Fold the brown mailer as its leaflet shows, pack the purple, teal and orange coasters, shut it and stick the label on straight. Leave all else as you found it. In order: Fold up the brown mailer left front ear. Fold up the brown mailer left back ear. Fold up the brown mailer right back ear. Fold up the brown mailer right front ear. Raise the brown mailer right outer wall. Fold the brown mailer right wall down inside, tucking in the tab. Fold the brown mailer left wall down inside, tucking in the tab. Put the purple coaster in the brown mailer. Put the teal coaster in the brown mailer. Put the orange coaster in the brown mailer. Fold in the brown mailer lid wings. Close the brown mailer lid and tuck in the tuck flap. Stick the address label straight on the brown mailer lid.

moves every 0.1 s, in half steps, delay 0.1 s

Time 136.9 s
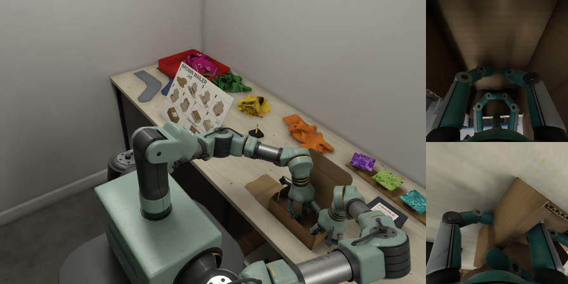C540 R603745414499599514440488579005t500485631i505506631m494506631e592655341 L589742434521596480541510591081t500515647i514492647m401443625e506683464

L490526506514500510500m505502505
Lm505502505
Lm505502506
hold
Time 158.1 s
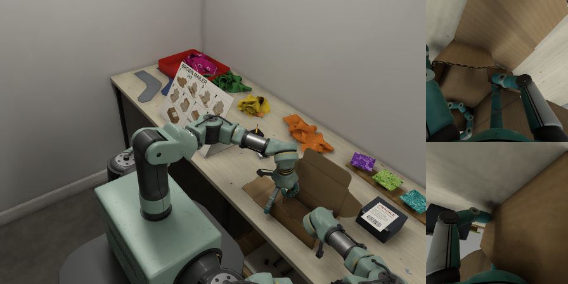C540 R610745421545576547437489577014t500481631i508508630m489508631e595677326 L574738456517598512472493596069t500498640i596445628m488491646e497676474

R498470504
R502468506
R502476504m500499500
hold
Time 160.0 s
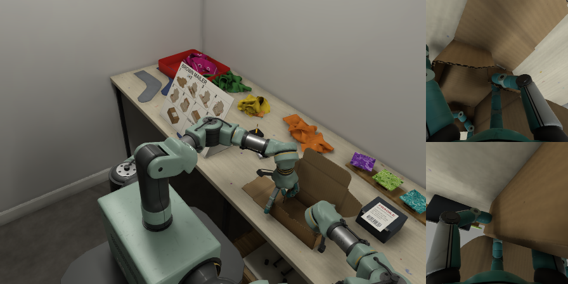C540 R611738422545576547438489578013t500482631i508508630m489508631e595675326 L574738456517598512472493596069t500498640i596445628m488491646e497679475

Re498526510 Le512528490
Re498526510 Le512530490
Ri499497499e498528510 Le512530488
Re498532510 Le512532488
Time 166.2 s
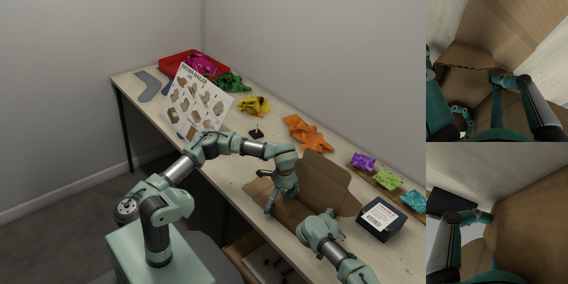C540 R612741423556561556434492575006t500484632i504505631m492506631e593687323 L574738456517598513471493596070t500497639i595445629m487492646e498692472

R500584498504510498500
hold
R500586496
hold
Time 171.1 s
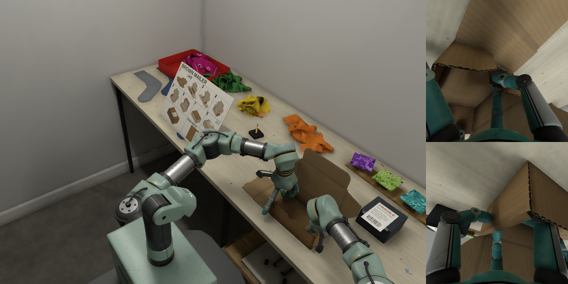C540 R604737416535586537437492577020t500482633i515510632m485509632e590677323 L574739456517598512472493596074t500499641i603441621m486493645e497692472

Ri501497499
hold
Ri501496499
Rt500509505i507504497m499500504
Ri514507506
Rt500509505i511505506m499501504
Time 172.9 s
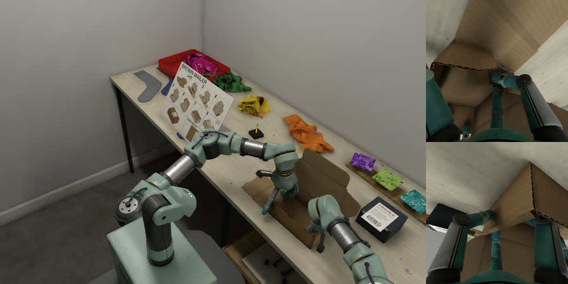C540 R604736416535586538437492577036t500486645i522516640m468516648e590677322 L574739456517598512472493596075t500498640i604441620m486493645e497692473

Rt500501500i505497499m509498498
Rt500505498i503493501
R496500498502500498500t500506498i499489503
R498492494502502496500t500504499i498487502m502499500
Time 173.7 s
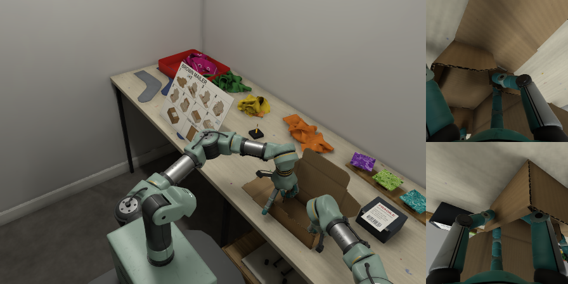C540 R604734415538584538439491579030t500488646i524509644m473515647e589676321 L574739456517598512472493596075t500498640i603441620m486493645e497692473

R496482496502512496500t500498500i496508497
R496490496i502510497
Ri505507498
Ri509501497
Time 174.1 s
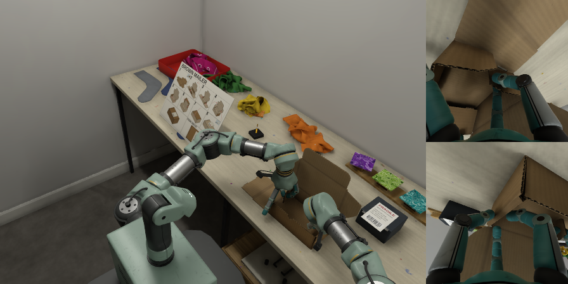C540 R604731414542583537444492582031t500486646i518519641m474515647e588674321 L574739456517598512472493596075t500498640i603441620m486493646e497692472

Ri511494498
Ri508490499
Ri504488502
Ri499485502
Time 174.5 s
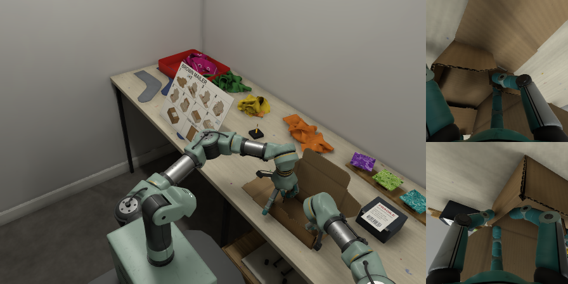C540 R604731414542583537444491582035t500486646i527517638m474515647e588674321 L574739456517598512472493596075t500498640i603441620m486493646e497692472

Rt500501500i499486502
Ri498488502
Ri494491500
R500502498500500498500i489495498
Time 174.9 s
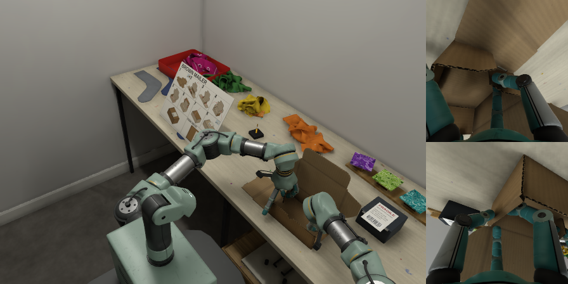C540 R604730414541583537444491582032t500487646i527509643m474515647e588674322 L574739456517598512472493596075t500498640i603441621m486493646e497692472

Ri486500495
R500502498500502498500i488505495
R500502496500510498500i494508496
R498502496502516498500i503508497
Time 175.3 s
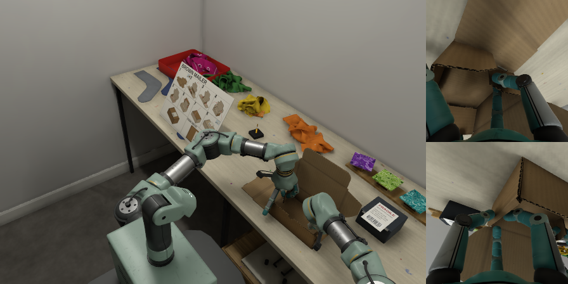C540 R604731414542583537444491583027t500487646i514514640m474515647e588674322 L574739456517598513471493596075t500498640i603440621m486493646e497692472

R496504496502520498500i508502498
R494504496502516498500i514496500
R494504496500512498500i517496503
Ri515494504
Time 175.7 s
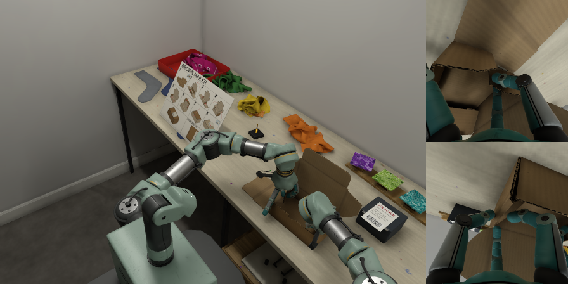C540 R604731413547582534453491588031t500487646i521518637m474515647e588673323 L574739456517598513471493596075t500498640i603440621m486493646e497692472

R498504498i509490503
Ri501486502
Ri498487502
Ri496491502
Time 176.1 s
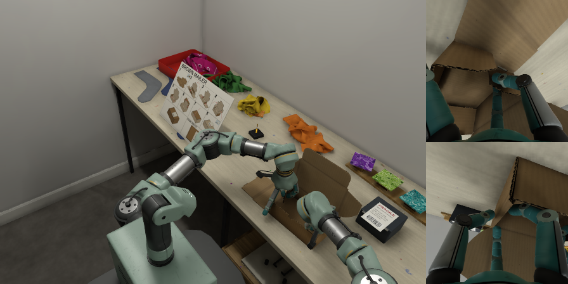C540 R604731413548582533455491589035t500487646i529512642m474515647e587673324 L574739456517598513471493596075t500498640i603440621m486493645e497692472

Rt500509498i492497502
Ri489503502
Ri486507502
Rt500507498i486507501
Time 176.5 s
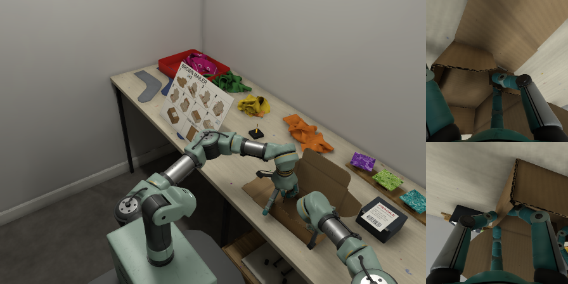C540 R604731413548582532455491589027t500493646i523513646m474515647e587673324 L574739456517598513471493596075t500498640i603440621m486493645e497692472

Rt500508497i488503501
Rt500509496i493495501
Ri497484500
Ri497483498
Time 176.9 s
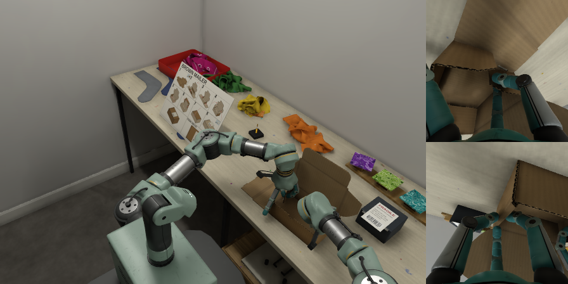C540 R604731413548582532455491589022t500496645i512519648m474515647e588673324 L574739456516598513471493596075t500498640i603440621m486493645e497692472

Rt500506497i498483495
hold
hold
R496500500500508500500
R494502500500514500500
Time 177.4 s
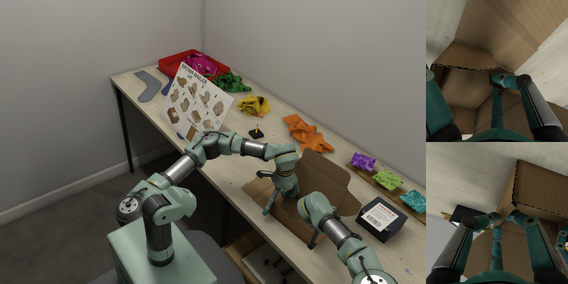C540 R604731413548582533455491589020t500495645i513514648m474515647e588673324 L574739456517598513471493596075t500498640i603440621m486493645e497692472

R494504500500514500500
R494510500
R496516500
R496522498t500501499i506494499
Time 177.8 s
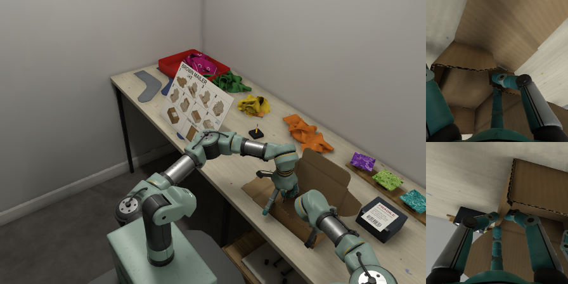C540 R604731413550581530461491592020t500495646i513513647m473516647e587672326 L574739456517598513471493596075t500498640i603440621m486493645e497692472

R496522498498500502500t500501497i509492498m501498500
Rt500502496i511491498m502497500
Ri509490498m505496501
Rt500506497i505491498m507496501
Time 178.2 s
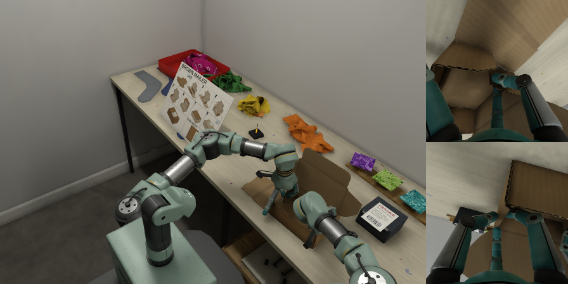C540 R604732413551581530461490592025t500493645i520509646m471516646e587673326 L574739456517598513471492596075t500498640i603440621m486493646e497692472

Rt500508498i498493499m509496501
hold
hold
R502526498t500503499i491503500m502500499
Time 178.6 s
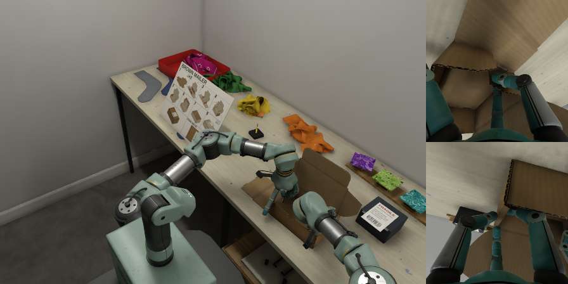C540 R604732413551580531461489591027t500493646i524507647m472516648e587673326 L574739456517598513471492595075t500498640i603440621m486493646e498692472

R502532498t500505497i485504499m503499497
R502538496t500508496i484506499
R502542496t500509494i484504497m506497497e507524520
Rt500509495i489498497m510495499
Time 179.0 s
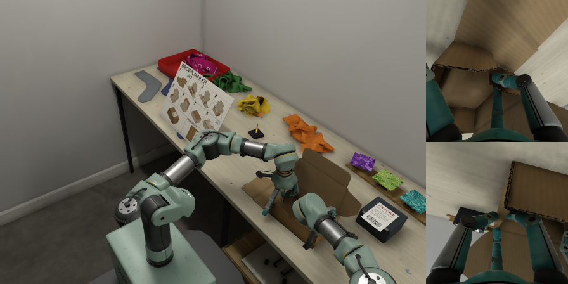C540 R604733413551580531461489591024t500494645i513514647m470517645e588674326 L574739456517598513471492595075t500498640i602440621m486493646e498692472

R502536498t500509495i498492497m509495501 Li497502504
Li498502503
Li498503503
Rt500501501i513492501m507495503
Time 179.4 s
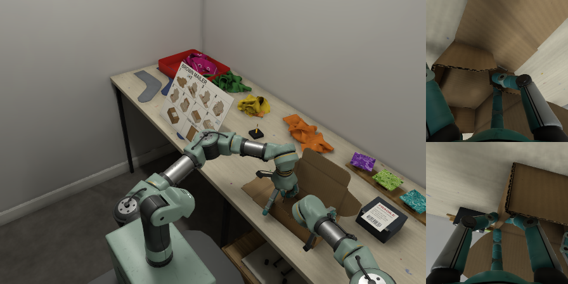C540 R604733413552579533460489591023t500495644i508515646m469519645e588673325 L574739456517598513471492596074t500498640i602440621m486493646e498692472

Rt500501500i516494501 Li499503503
R502542498t500502500i516494501m506494503 Li500503501
R506544496t500504498i514493499m507496502 Li500502501
R504532498t500506497i510491499m508496502
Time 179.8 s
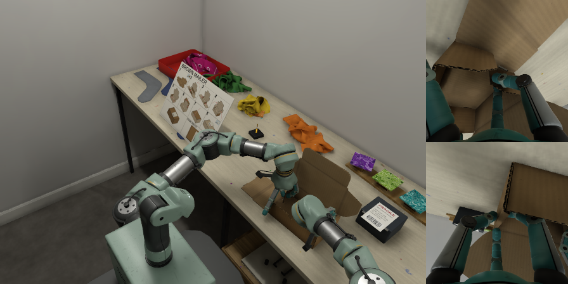C540 R603733413552579533460488591028t500493646i520511647m469517646e588674325 L574739456517598513471492595075t500498640i602442622m485494646e498692472

R502518498t500508496i506490500m508497503
R502504500
R502494500
R500496500t500503498i490501499m503499499
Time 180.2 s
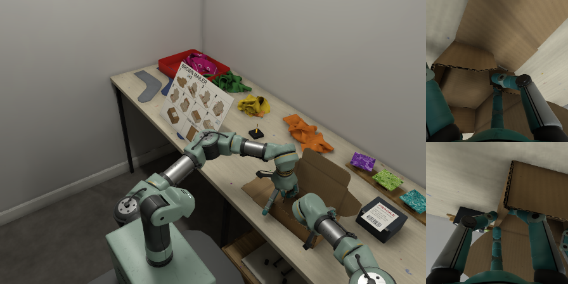C540 R604732413551580532461489591029t500493646i526509648m472516648e587673326 L574739456517598513471492596076t500497640i603442621m485493646e498692472

Rt500505497i482502497m503498497
Rt500506495m500498497
R498500500t500508494m501497497
Rt500508494i491498497m503495497
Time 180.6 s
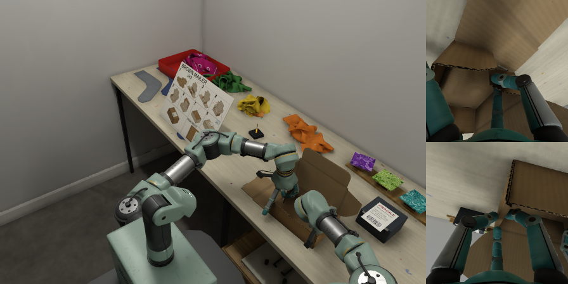C540 R604732413550581530461490592023t500494645i516514647m473517647e587672326 L574739456517598513472493596076t500497639i603442621m485493646e498692472

Rt500497497i506506500m500498498
Rt500493497i507505499m499499499
Rt500493497i508502499m497502501
Rt500490498i510499498m498503502
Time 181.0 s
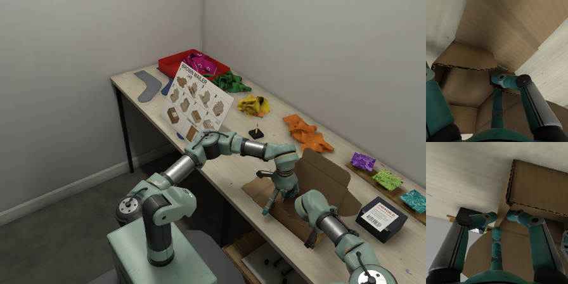C540 R604732413550582529461491592029t500490641i517520646m472515644e587672326 L574739456517598513472493596076t500497639i603442621m485493646e497692472

Rt500492503i513497499
Rt500495504i516497500
Rt500499504i519501502
Ri513502503
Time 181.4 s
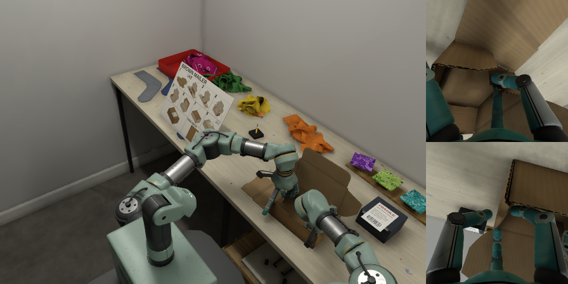C540 R604732413550582529461491592043t500482644i531518645m470518646e587672326 L574739456517598513471493596076t500497639i603442621m485493646e497692472

Ri502504503
Rt500501500i489505502
Ri485507501
Ri482506499
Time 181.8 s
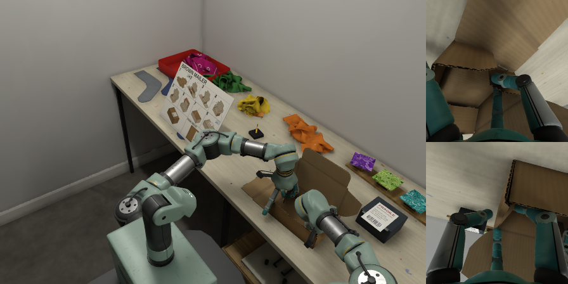C540 R604732413550582529461491592046t500483645i533524649m470518646e587672326 L574739456517598513471493596076t500497639i603442621m485493646e497692472

Ri481501497
Ri486493495
Ri497487497
Ri508489499
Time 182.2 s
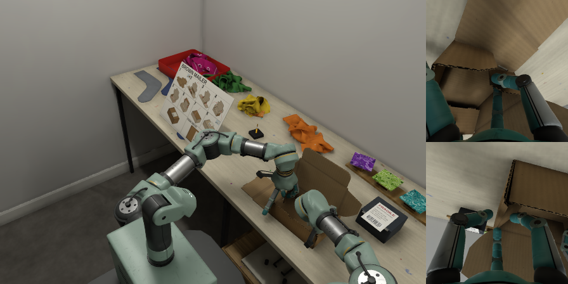C540 R604732413550582529461491592038t500483645i514526646m470518646e587672326 L574739456517598513471493596076t500497639i603442621m485493646e497692472

Ri515493500
Ri518495501
Ri521496502
Ri521498502
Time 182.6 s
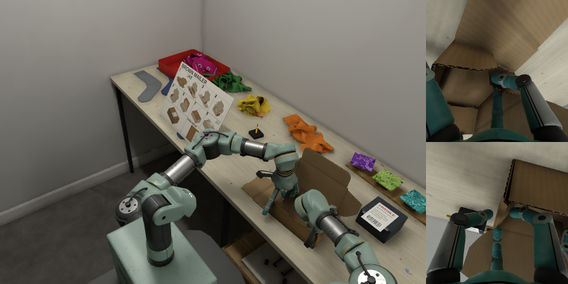C540 R604731413550582529461491592041t500483645i527519645m470518646e587672326 L574739456517598513471493596076t500497639i603442621m485493646e497692472

Rt500500501i516498502m500499500
Rt500511500i495496500m507495500
Ri490496502
Rt500511499
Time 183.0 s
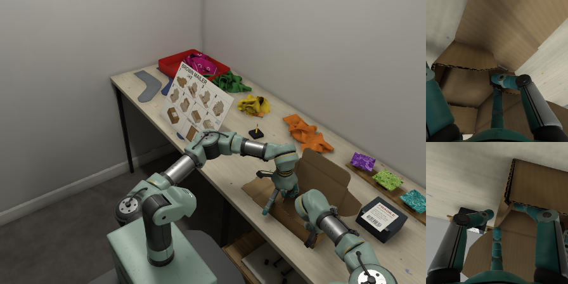C540 R604732413549582529462491592042t500488645i539519648m473516646e587672326 L574739456517598513471493596076t500497639i603442621m485493646e497692472

Rt500506499m507496500
Rt500509497i494497500m511494498
Rt500511496i494497500m512493498
Rt500513494i493496500m514492496
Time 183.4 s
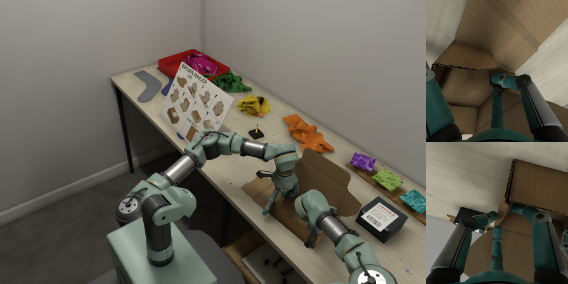C540 R604731413550582529461490592034t500493646i532518650m474516648e587672326 L574739456517598513471492596076t500497639i603442621m485493646e497692472

Rt500513493i494496500m515490494
Rt500512492i494496500m514488494
hold
hold
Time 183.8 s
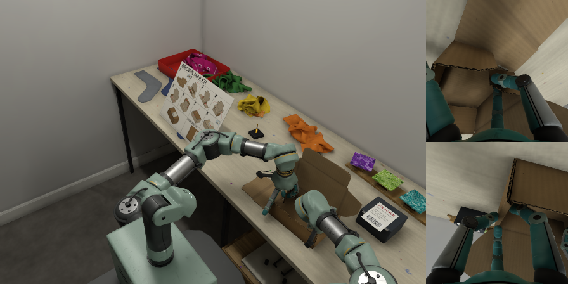C540 R604731413550581530461490592029t500495646i529517651m475517648e587672326 L574739456517598513472492596076t500497639i603442621m485493646e497692472

hold
R496502500498506502500
R494498502498510502500
hold
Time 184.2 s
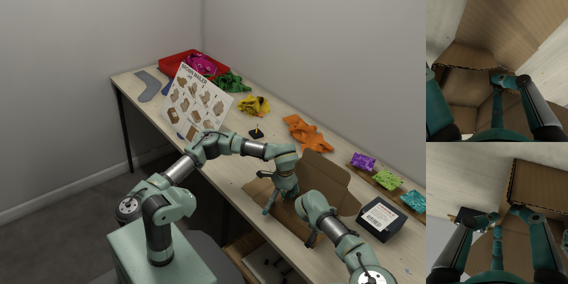C540 R604731413550581529463490592028t500496645i528517651m476516647e587672326 L574739456517598513472493596076t500497639i603442621m485493646e497692472

R494500502
R496504500498502500500
R496502502t500492504i496496500m491507503
Rt500488506i494496500
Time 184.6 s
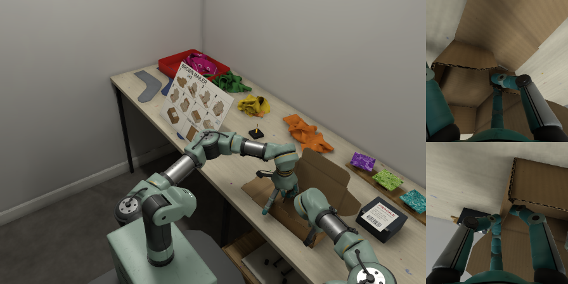C540 R604731413551582527466491593015t500500642i527517651m487506643e586671327 L574739456517598513472493596076t500497639i604442621m485493646e497692472

Rt500485507i497496497m494505503
Rt500491504i485490495m495504502
Rt500502499i486490495m495505501
Rt500507497m494507501
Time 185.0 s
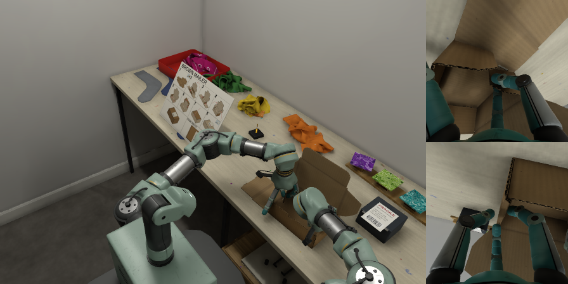C540 R604731413551582527466491593028t500486649i524516650m479511646e586671328 L574739456517598512472493596076t500497639i603442621m485493646e497692472

Rt500507497m495507501
Rt500504498m500501500
Rt500503499m503497500
Rt500504498m504496499
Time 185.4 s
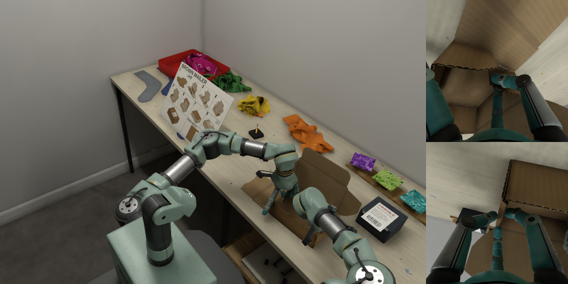C540 R604731413551582527466491593026t500492646i518513649m473518647e586671328 L574739456517598513471493596076t500497639i603442621m485493646e497692472

Rt500506498
Rt500506497m502498499
Rt500506497m503496499
Rm504494499
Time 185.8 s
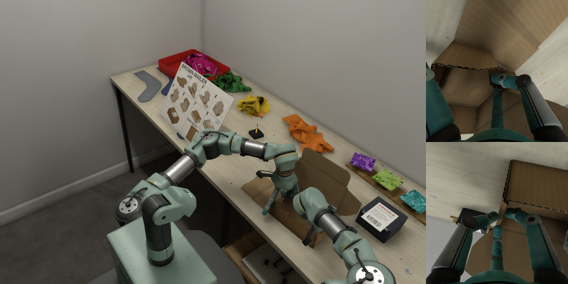C540 R604731413551582527466491593022t500495646i517514649m476515647e586671328 L574739456517598513471493596076t500497639i603442621m485493646e497692472

Rm505493499
hold
R498500498t500499500i494493497m501498499
Rt500498500i489489496m502497499
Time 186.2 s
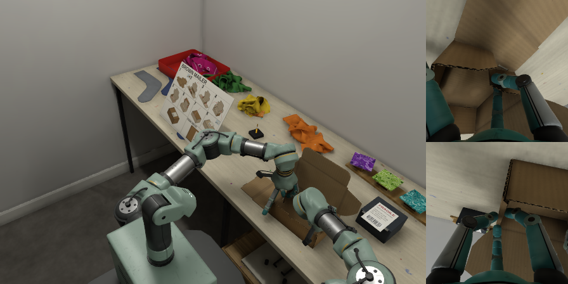C540 R604731413551582527465491593021t500494646i517513649m476514647e586671328 L574739456517598513471493596076t500497639i603442621m485493646e497692472

Rm502497498
Rt500500499m503497498
Rt500502498
Rt500503498m503500498
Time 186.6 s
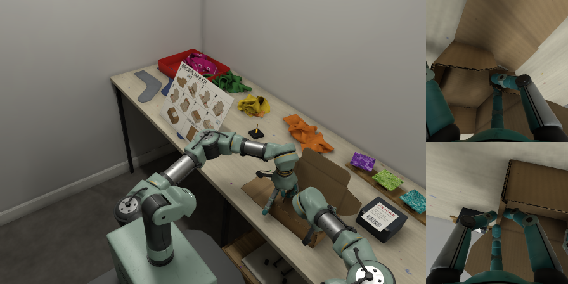C540 R603731413551582527465491593020t500492646i516512650m477512646e586671328 L574739456517598513471493596076t500497639i603442621m485493646e497692472

Rt500504498m503501499
hold
hold
hold
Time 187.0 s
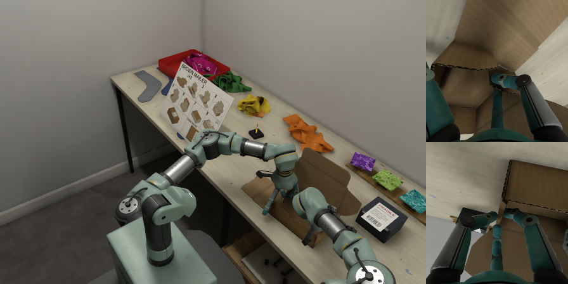C540 R603731413551582527466491593019t500493645i516512650m478513645e586671328 L574739456517598513471493596076t500497639i603442621m485493646e497692472

R500506498498500500500
R500512498498500502500
R502522498496500504500
R502532498494500506500t500502501m498501503
R504544498492500508500m500500503
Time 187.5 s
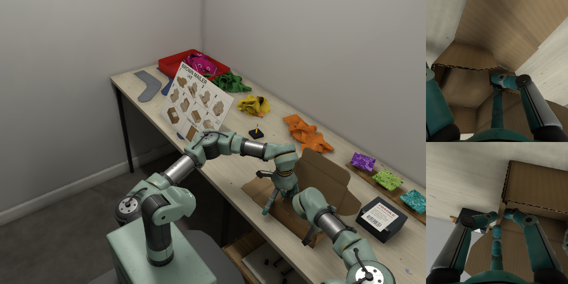C540 R603731413551582527465491593019t500493645i515511650m477513645e586671328 L574739456517598513471492595076t500497639i603442621m485493646e497692472

R506554498490502510500t500503501m504498503
R508566496488502514500t500506499m508498502
R510576496485502516500t500508496m510499502 Li497500502
R510578494t500510493i493492496m511501502 Li497499502
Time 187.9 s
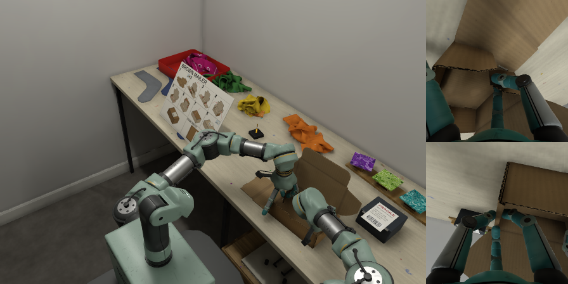C540 R603732414550582527465491593019t500491649i513509649m475512644e587672329 L574739456517598513471492595075t500497640i603442622m485494646e498693472

Li497498502
Rt500504497m507500503 Li499499501m516513490
R508574492t500507496m511501503 Li499501501
Rt500509494m512503503 Li500503502
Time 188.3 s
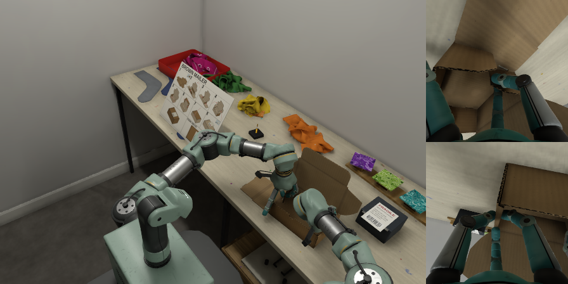C540 R603732414549582528464490593020t500491647i511509648m472513643e587674329 L573739456517598513472492596075t500497639i600440622m485494646e498693472

Rt500499496m513505503
Rt500492497m514507503 Li500503501
Rt500492497 Li500504502
Rt500488499 Li500504502
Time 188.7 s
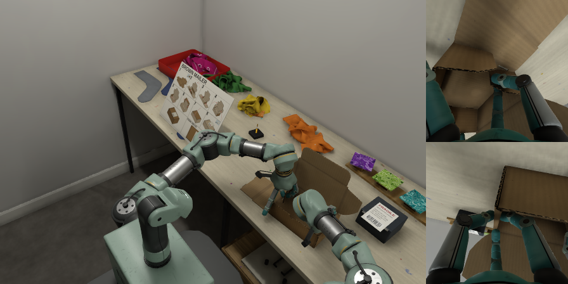C540 R603733414549582528464490593025t500487645i507509647m466516644e588674329 L574739456517598513471492596075t500497639i601441622m485494646e498693472

Rt500495502 Li501504501
Rt500500503
hold
hold
